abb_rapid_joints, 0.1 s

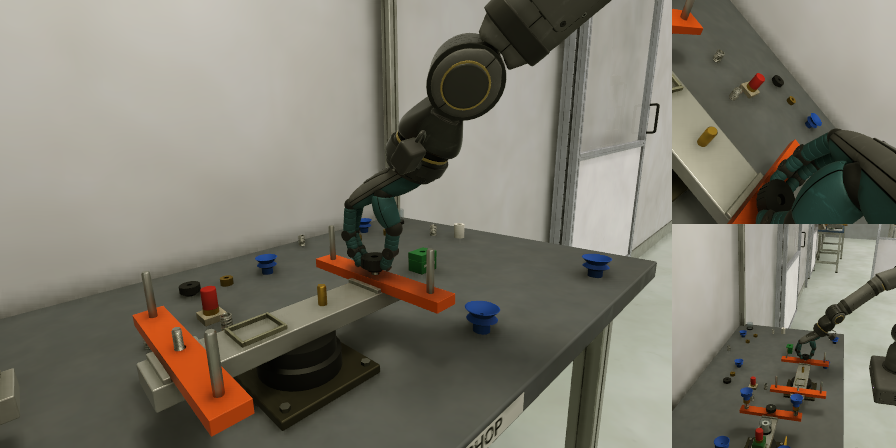R joints -14 4 4 123 -25 19 34, 468 120 98, -1 0 -100, 100 8 -1, 23, tips 12 22 104, 18 57 105, 4 59 105. Torso joints 519. Base. Camera 159 423 247, 76 -61 -23, -64 -77 -6
MoveAbsJ [-14.1,4.4,3.6,122.9,-24.7,18.7,34.0], vmax, fine, tool0;
g_MoveTo 22.9;
Set_thumb [12.3,22.3,103.9];
Set_index [18.4,56.8,105.3];
Set_middle [3.8,58.7,105.0];
Set_torso [519.3];
Set_base [0.0,0.0,0.0];

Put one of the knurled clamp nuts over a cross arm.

MoveAbsJ [-26.2,7.2,-1.9,119.6,-46.7,32.7,76.9], vmax, fine, tool0;
g_MoveTo 8.1;
Set_thumb [15.3,38.1,99.2];
Set_index [17.1,46.9,102.0];
Set_middle [4.0,52.4,103.2];
